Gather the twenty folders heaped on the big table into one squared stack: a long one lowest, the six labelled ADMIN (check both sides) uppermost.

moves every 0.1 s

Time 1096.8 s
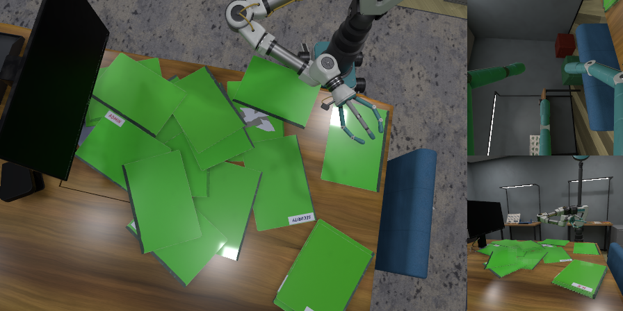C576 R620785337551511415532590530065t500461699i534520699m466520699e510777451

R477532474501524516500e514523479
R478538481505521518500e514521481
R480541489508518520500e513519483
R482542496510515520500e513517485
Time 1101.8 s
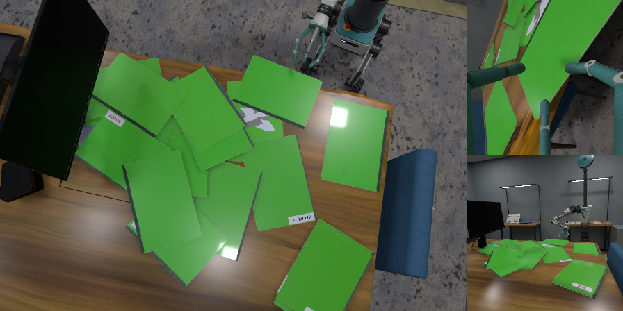C576 R580841441464541416516591538065t500461699i534520699m466520699e555802575

R501548500489500505500
R499537495490499504500
R496525489493499503500
R494513483496500502500
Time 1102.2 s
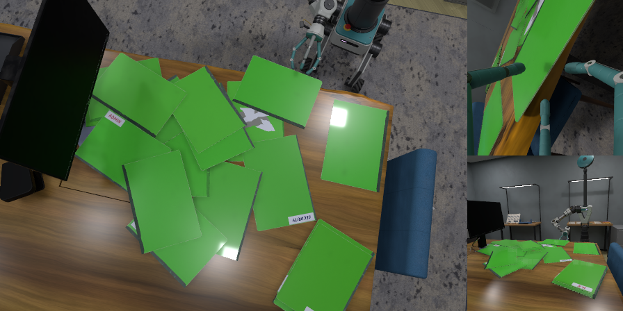C576 R579852439463530412512595528065t500461699i534520699m466520699e560810577

R493506480e502501486
R492501478
R492499479
R493497482
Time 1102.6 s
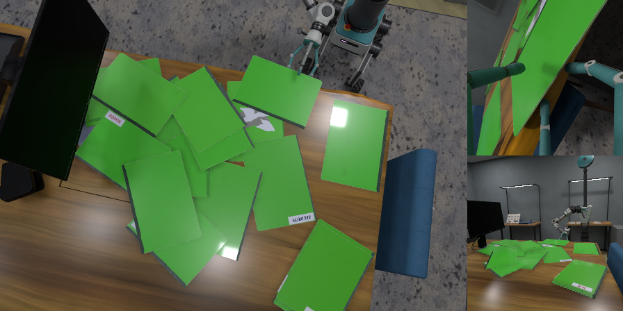C576 R576853431462529412511596527065t500461699i534520699m466520699e561811572

R495494486
R497491491
R499490496
R500492499
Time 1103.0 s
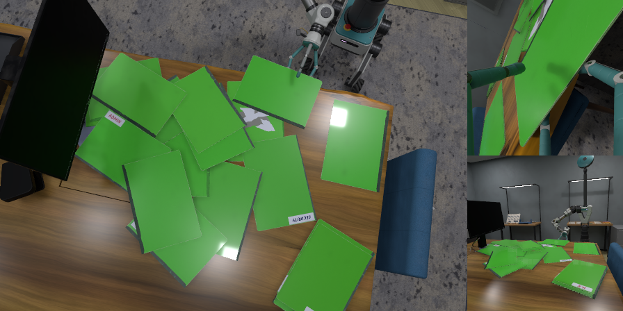C576 R574850428462529412512596527065t500461699i533520699m466520699e561811569

hold
hold
hold
hold
Rt500511501
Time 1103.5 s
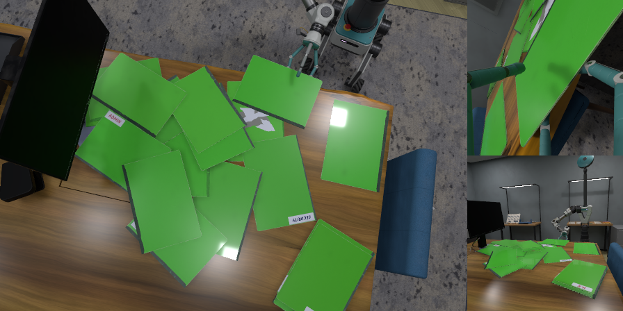C576 R574850428462529412512596527065t500461699i533520699m466520700e561810569

Rt500519498
Rt500522495
Rt500521494
Rt500520493
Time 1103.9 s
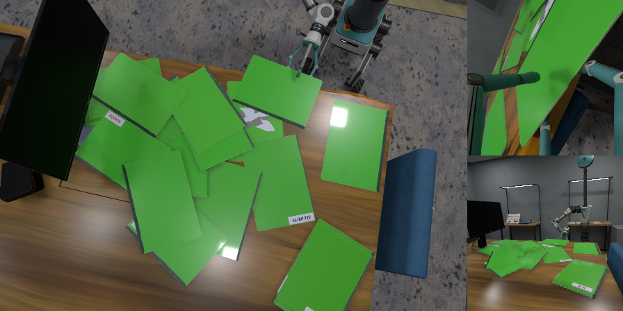C576 R574850428462529412512596527047t500488694i533520699m466520700e561810569

Rt500517495
Rt500515495
Rt500513496
Rt500513496
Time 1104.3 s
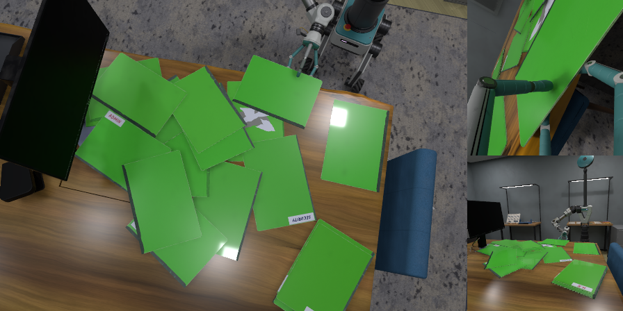C576 R574850428462529412512596527045t500508688i533520699m466520700e561810569

Rt500512496
Rt500512496
Rt500513495
Rt500514494
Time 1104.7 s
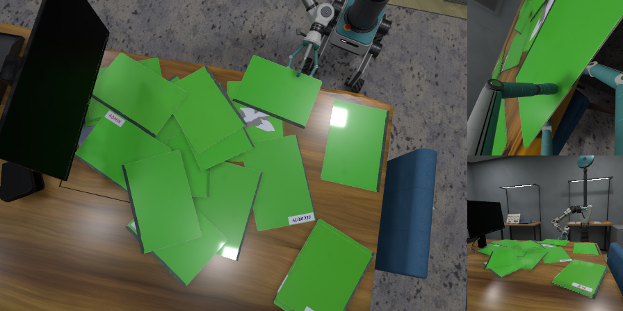C576 R574849428462529412511596527053t500515687i534523699m466524700e561810569

Rt500516491
R501496500t500517488m501494500
R501488500t500518488
R501475499498499502500
